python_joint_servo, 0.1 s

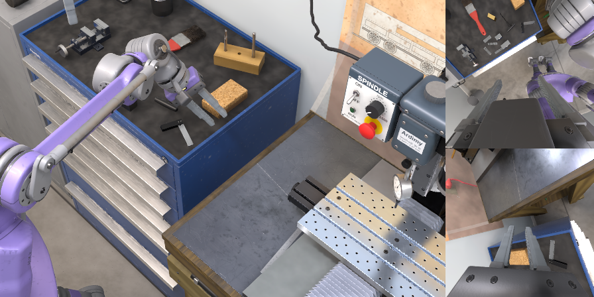R joints -43 15 96 -38 69 -33, 479 121 115, 53 -18 -83, -83 5 -55, 24. L joints 29 -12 39 4 83 -30, 226 288 377, 0 0 -100, 0 -100 0, 80. Torso joints 278. Camera 157 -798 1182, 22 60 -77, 94 -35 -1
right.servo_j([-0.747, 0.256, 1.678, -0.659, 1.210, -0.581])
right.gripper.move(0.024)
left.servo_j([0.512, -0.211, 0.688, 0.072, 1.446, -0.517])
left.gripper.move(0.080)
torso.move(0.278)

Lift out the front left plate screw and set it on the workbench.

right.servo_j([-0.699, 0.185, 1.717, -0.777, 1.171, -0.783])
left.servo_j([0.511, -0.211, 0.688, 0.071, 1.445, -0.516])
